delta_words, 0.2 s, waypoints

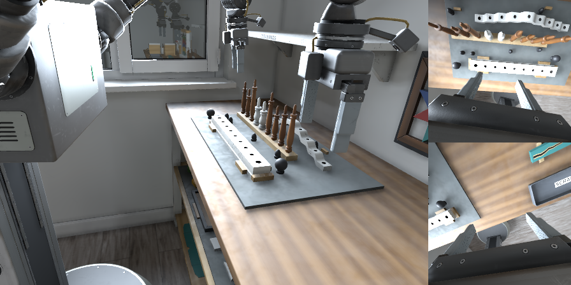R 172 152 410, 0 100 0, 8 0 -100, 110. L 84 146 958, 9 100 1, 13 0 -99, 72. Base. Camera 1187, 1 41 91, 100 -3 0

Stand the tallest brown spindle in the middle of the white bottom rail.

R right 0 L right 30 down 28 away 82 tipaway 2 ccw 5 tipright 9 close 41 B500500501
